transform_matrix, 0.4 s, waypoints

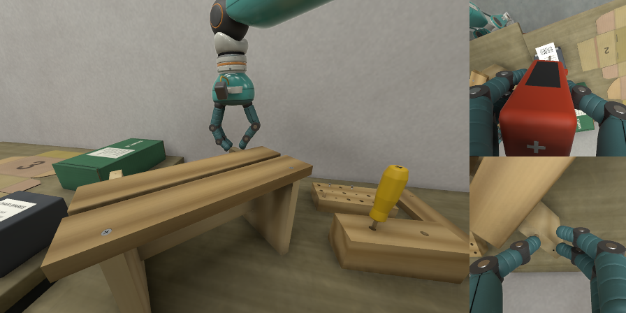R 576 0 952, 0 -4 -100, 22 98 -4, 18, tips 0 -17 144, 12 18 147, -12 17 147. L 365 446 1203, -4 -4 -100, 55 84 -5, 34, tips 0 24 143, 12 -28 147, -12 -28 146. Base. Head 0 22. Camera 200 0 1070, 93 0 -37, 0 -100 0
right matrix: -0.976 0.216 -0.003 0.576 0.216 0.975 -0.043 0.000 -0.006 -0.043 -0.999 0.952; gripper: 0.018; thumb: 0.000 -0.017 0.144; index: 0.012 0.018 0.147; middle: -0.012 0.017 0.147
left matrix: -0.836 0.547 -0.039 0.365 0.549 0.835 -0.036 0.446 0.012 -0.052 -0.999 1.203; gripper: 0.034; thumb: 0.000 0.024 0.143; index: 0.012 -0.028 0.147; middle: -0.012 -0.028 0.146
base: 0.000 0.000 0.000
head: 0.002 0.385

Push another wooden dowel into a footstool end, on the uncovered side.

right matrix: -0.977 0.215 -0.009 0.575 0.215 0.976 -0.034 -0.001 0.002 -0.035 -0.999 0.932; gripper: 0.021; thumb: 0.000 -0.021 0.147; index: 0.012 0.018 0.146; middle: -0.012 0.017 0.146
left matrix: -0.836 0.547 -0.039 0.366 0.549 0.835 -0.037 0.446 0.012 -0.052 -0.999 1.204; gripper: 0.020; thumb: 0.000 -0.019 0.117; index: 0.012 0.012 0.129; middle: -0.012 0.012 0.128
